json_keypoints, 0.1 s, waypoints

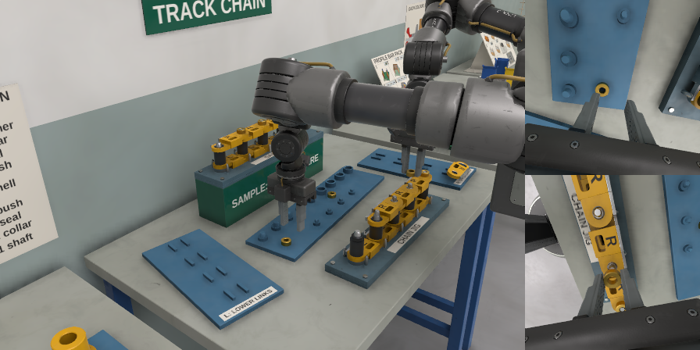R 393 -144 150, 1 0 -100, 100 -3 1, 25. L 564 150 78, -1 0 -100, -100 2 1, 38. Base. Camera -21 951 667, 58 -70 -42, -78 -63 -4
{"right": {"points": [392.5, -144.4, 270.5, 371.0, -143.8, 150.3, 415.7, -145.0, 150.6]}, "left": {"points": [565.0, 150.0, 198.3, 534.6, 150.4, 78.6, 592.9, 149.0, 78.0]}, "base": [0.0, 0.0, 0.000]}

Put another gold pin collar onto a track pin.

{"right": {"points": [392.3, -143.8, 270.3, 383.0, -143.4, 150.2, 403.0, -143.9, 150.3]}, "left": {"points": [580.7, 152.7, 172.1, 551.9, 153.5, 52.0, 610.2, 151.6, 52.2]}, "base": [0.0, 0.0, 0.001]}
